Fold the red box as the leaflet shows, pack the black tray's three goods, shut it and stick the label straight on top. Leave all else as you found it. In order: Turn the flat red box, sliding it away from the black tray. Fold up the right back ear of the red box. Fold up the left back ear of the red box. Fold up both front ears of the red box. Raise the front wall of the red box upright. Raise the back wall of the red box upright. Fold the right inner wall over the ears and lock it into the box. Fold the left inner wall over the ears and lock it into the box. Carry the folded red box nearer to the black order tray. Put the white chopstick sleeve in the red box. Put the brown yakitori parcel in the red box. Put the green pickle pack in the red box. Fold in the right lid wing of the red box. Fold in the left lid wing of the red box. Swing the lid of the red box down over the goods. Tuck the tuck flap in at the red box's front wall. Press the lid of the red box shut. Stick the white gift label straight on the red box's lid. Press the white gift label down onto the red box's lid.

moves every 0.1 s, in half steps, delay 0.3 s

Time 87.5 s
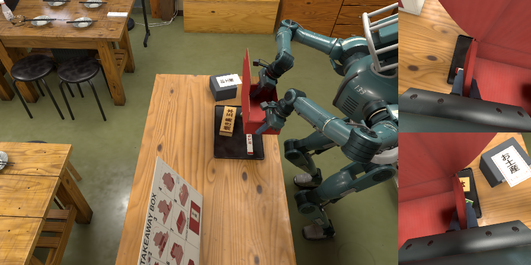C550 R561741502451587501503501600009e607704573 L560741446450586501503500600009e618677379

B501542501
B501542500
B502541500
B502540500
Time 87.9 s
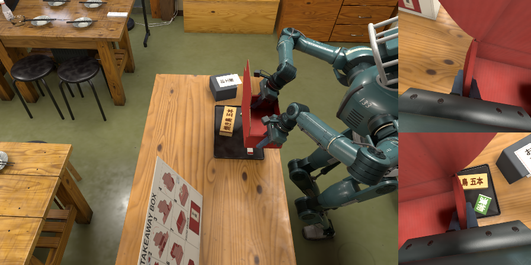C550 R560741484451587501503501600009e605704555 L559741428450586501503500600009e617677361

B502539500
B502539500
B502538500
B502537500
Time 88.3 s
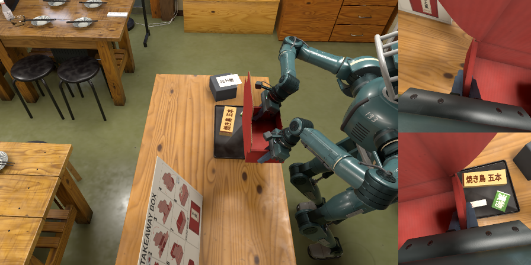C550 R559741467451587501503501600009e604704538 L558741411450586501503500600009e616677344

B502535500
B501534501
B501533501
B501532500
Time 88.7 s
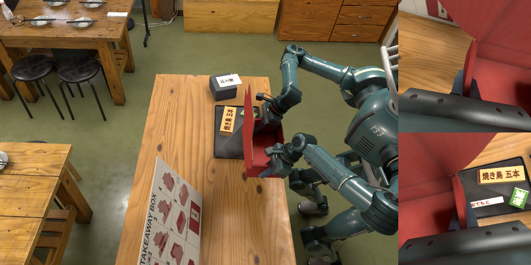C550 R558741451451587501503500600009e603704522 L557741395450586501503500600009e615677328

B502531500
B502530500
B501528500
B501526500
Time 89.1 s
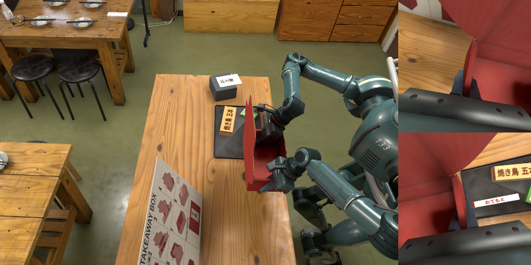C550 R558741437451587501503500600009e603704508 L557741381450586501503500600009e615677314

B501524500
B501523500
B501521500
B501519500
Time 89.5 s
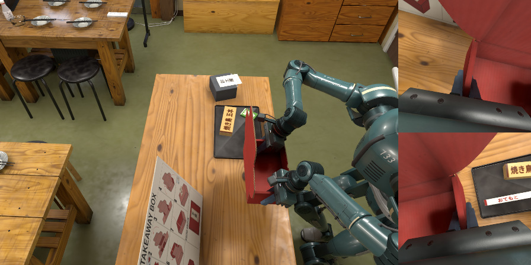C550 R557741425451587501503500600009e602704496 L556741369450586501503500600009e614677302

B501517500
B501516500
B501514500
B500512500
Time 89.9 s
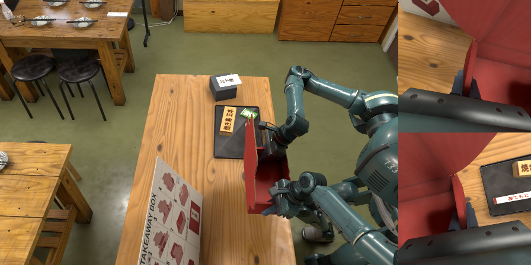C550 R557741416451587501503500600009e601704487 L556741360450586501503500600009e613677293

B500510500
B500508500
B501506500
B500504500
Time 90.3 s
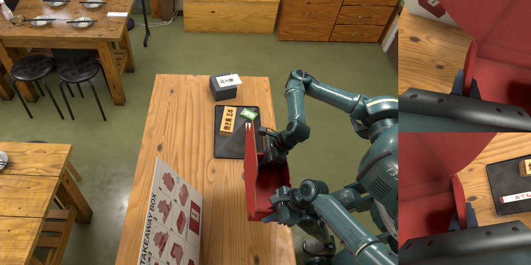C550 R556741410451587501503500600009e601704481 L555741354450586501503500600009e613677287

hold
hold
hold
hold
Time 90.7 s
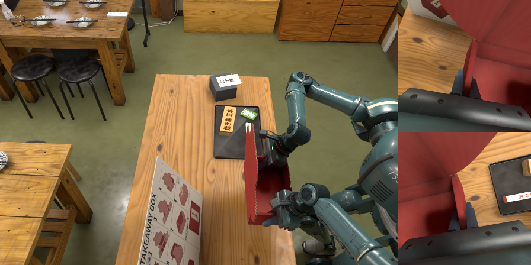C550 R556741407451587501503500600009e601704478 L555741351450586501503500600009e613677284

hold
R496534504500500500500 L493534507500500500500
R489568509 L485568516500502500500
R486586512500502500500 L482588522
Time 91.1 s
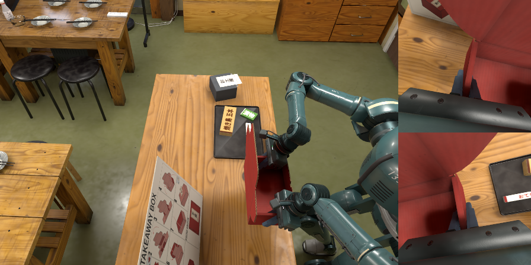C550 R556741407451587501503501600009e601704478 L555741351450586501503500600009e613677284

R487582507 L482582522
R489580506500500503500 L485580522503502500500
R489576503 L487576523503502500500e470534529
R494562500 L492564520
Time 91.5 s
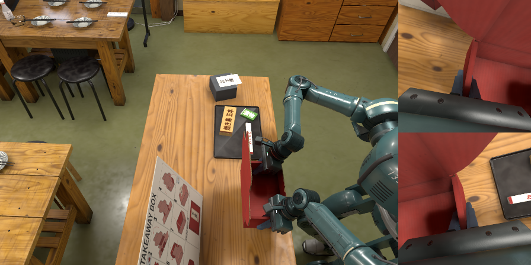C550 R554754410451587502504500600009e601710480 L552755354450587501504501600009e608681287

R500542494499498501515 L498542514503502500515
R502518489 L500520511
R501504490
hold
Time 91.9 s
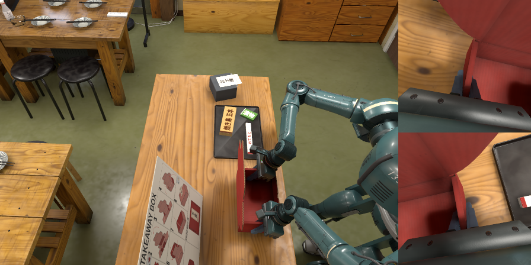C550 R552769412451587503506500600009e602718481 L550770356450586501504501600009e602689292

L499504501
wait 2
R516466504501502501511 L520456497500502500513
R536432506501504501518 L538408492501502499520
R547408506499506501500 L548384484508496491500
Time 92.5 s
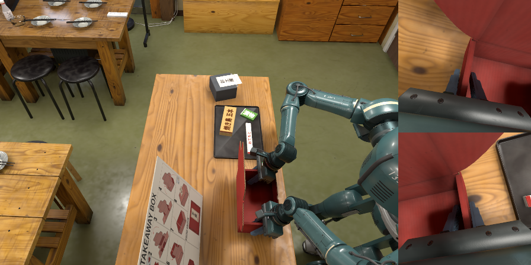C550 R552770410451587502504500600024e602719480 L550771357450586503505500600024e601690293

R547416508497508500511 L545398479518486478506
R532436530494526495500 L522424471533474462500
R519460556488544489500 L499448466542464449500
R504482572484556485500 L485462464548460443500
